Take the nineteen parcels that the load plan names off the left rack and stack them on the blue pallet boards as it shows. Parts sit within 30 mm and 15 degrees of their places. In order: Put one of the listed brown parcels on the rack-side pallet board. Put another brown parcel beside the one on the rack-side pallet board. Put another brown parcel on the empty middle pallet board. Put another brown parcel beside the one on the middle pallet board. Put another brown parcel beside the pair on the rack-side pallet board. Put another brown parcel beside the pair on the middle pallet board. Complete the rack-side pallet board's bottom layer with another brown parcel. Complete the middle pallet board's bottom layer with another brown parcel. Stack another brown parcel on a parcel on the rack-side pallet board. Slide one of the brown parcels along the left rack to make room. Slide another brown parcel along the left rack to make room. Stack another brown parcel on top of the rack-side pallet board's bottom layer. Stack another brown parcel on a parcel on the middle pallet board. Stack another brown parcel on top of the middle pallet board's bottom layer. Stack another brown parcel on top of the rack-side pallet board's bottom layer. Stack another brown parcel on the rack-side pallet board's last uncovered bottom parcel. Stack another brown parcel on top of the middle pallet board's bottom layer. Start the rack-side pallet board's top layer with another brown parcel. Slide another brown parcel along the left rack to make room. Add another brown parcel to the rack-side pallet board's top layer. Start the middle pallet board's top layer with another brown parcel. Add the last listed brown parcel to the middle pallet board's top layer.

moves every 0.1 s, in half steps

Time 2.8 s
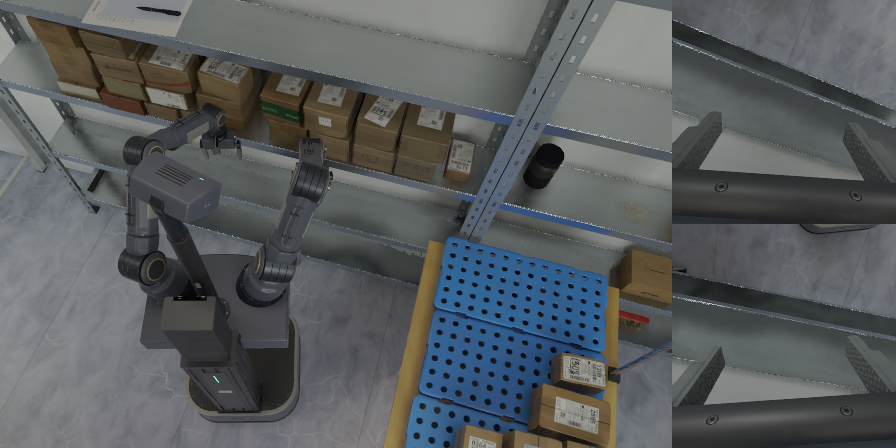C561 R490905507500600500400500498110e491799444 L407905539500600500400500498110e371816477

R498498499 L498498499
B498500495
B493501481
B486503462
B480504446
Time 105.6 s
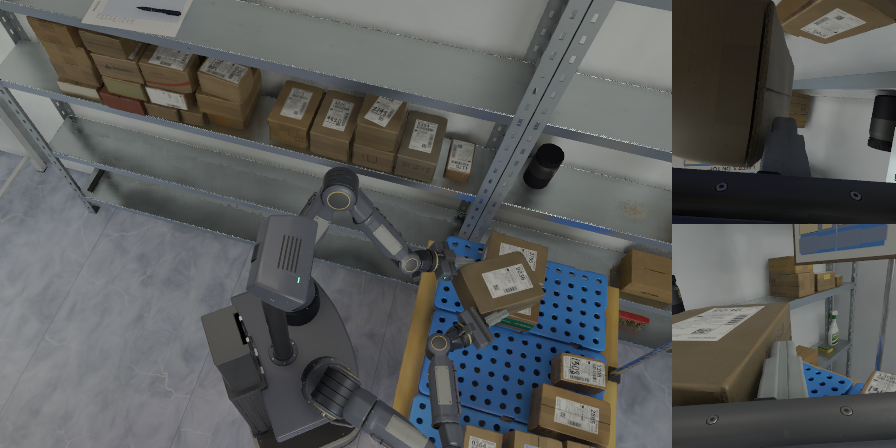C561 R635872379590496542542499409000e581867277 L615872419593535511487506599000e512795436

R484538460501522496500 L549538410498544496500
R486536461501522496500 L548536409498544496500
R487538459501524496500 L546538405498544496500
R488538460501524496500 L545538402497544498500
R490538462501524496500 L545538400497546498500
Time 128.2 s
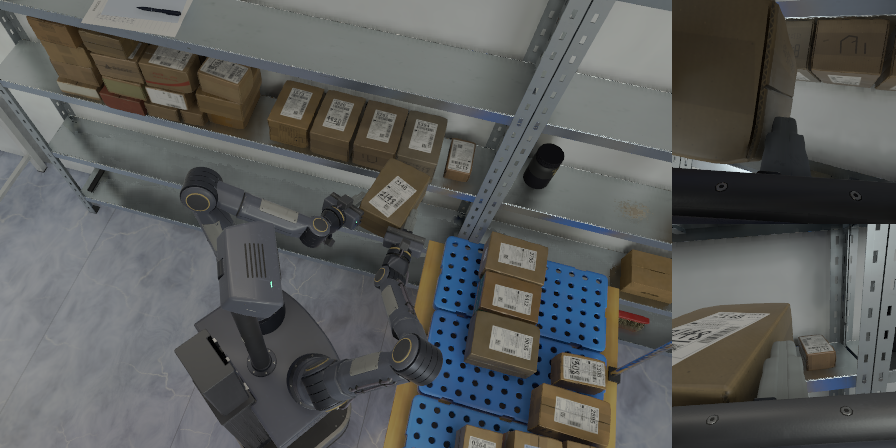C561 R567838445535496593593499464000e553798326 L530838458561534571423506563000e424787429

B494500483
B494501483
B495501484
B495500486
B496500488
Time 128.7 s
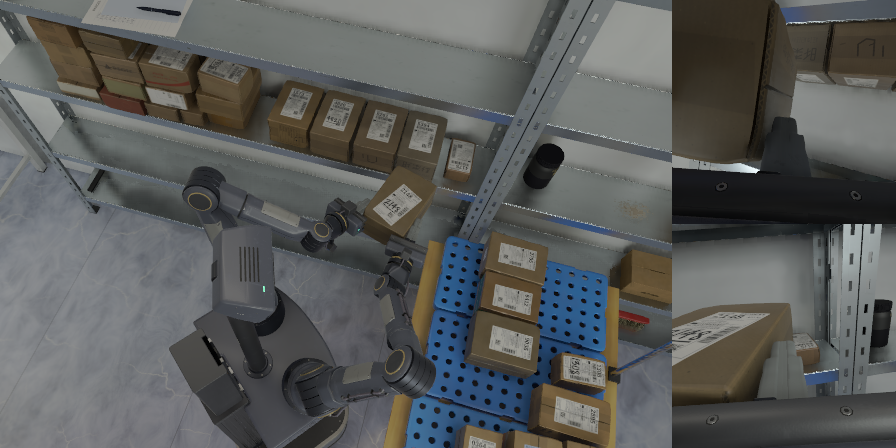C561 R570838438541496591591499459000e549798319 L534838453565534568426506567000e425787429

B497500490
B498500492
B498500495
hold
B500500498
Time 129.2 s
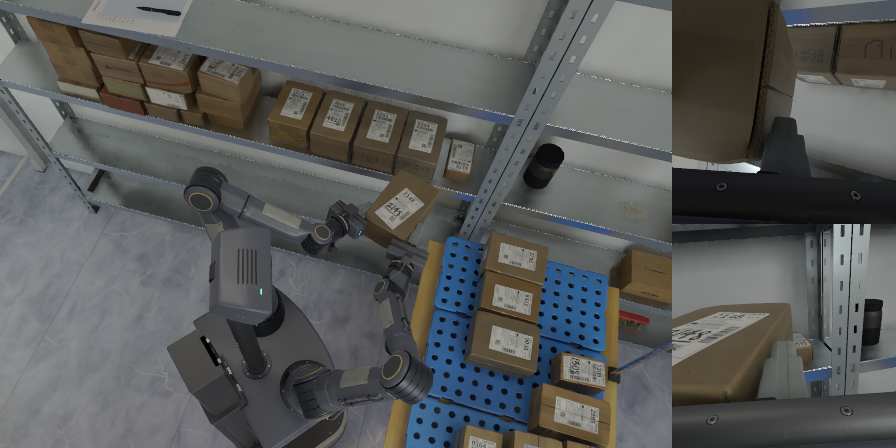C561 R570838435542496590591499457000e547798316 L535838451566534567428506569000e426787429

B499500496
B498500494
B497501491
B496501489
B495500486
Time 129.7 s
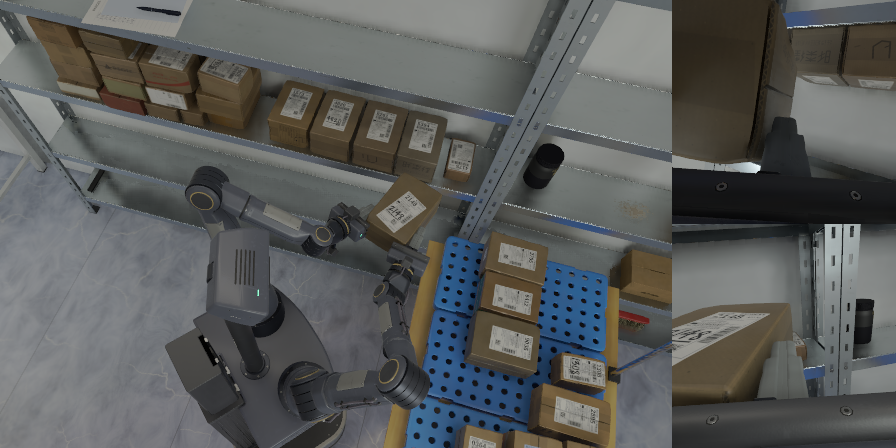C561 R571838431545496589589499455000e545798314 L536838448568534565430506571000e427787429

B495500485
B495500483
B495501483
L518494481499508497500 B494501483
B494501482
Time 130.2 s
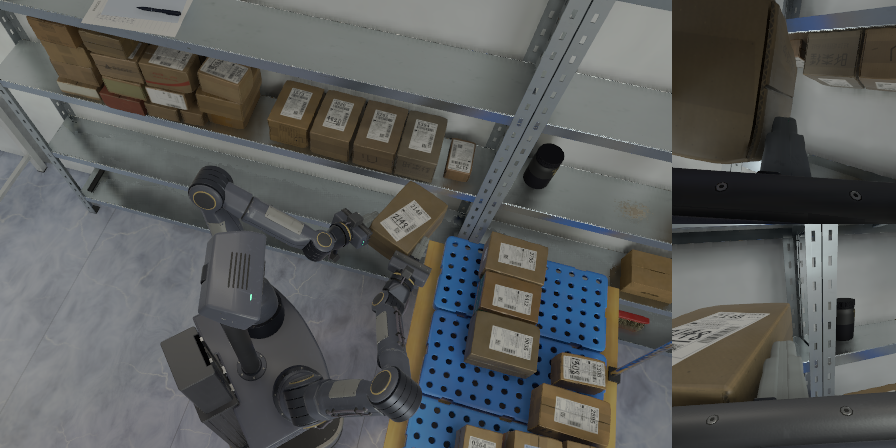C561 R573838423550496586586500450000e540798307 L539838442572534561434506575000e429787430

B494500482
B495500484
B495500486
B496500487
B496500489
